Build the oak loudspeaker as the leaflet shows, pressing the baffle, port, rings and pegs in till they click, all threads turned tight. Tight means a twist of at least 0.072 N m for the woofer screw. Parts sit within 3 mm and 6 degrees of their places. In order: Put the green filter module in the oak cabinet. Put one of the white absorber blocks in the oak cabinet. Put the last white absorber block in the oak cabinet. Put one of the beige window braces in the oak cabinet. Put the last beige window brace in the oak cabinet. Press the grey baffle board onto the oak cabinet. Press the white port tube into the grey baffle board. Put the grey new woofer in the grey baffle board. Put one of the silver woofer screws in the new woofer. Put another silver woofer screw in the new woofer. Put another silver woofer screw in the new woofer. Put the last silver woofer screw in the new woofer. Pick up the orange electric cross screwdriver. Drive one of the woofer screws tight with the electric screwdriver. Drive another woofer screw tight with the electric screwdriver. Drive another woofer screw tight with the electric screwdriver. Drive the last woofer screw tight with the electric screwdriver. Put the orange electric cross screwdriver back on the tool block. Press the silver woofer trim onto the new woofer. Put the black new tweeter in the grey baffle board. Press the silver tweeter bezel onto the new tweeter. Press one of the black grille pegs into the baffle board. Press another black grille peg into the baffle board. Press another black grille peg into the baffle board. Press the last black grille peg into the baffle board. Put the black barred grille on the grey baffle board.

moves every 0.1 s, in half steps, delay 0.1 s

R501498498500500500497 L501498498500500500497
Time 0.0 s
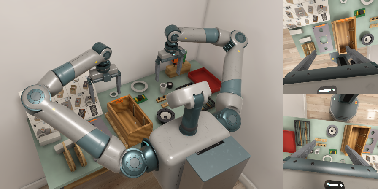C541 R540708528500600500412500453128e624655535 L459709486500600500588500547128e405655421

R497508503500506500500 L495504495500494500500
R488522511500514500493 L482514492500484500494
R477540522500526500500 L466526486500472500500
R466554531500538500494 L453536483500462500494
R460564537500546500500 L445542478500454500500
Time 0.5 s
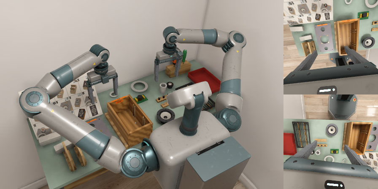C541 R538713530500600500407500462112e622657536 L455712484500600500583500556113e403657419

R459570541500548500494e461522518 L443544477500452500495
R457570542502548501500e461520516 L441544477500450500500
R459572541502548501494 L441544477500452500494
R461570541502548501500 L441544477500450502500e479526456
R461570541500548500494 L443544477500452502495e481524457
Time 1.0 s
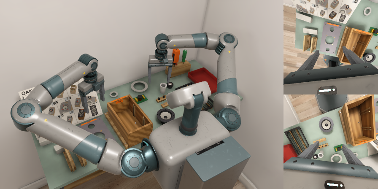C541 R529728539500600500400500497100e615661539 L442722480501600500558500582102e397663410

R459570543500548500500 L443544479500450502500e481526457
R459572541500548500494 L443544477500450500494e482530459
R459570543502548501500 L441546477500450500500e482532461
R459570541502548501494 L441546477500452500495e485530463
R459570543502548501500 L441546477500452502500
